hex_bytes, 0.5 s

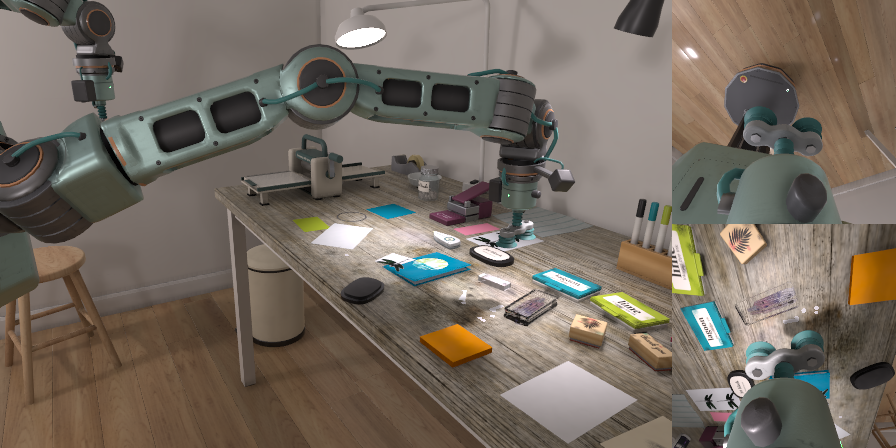R 291 299 757, 6 100 1, -82 6 -57, 40. L -433 151 940, 0 100 0, 96 0 -29, 40. Camera 1172, 0 34 94, 100 0 0

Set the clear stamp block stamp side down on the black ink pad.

8FA7258A68258006AA0007FF801800800800801000
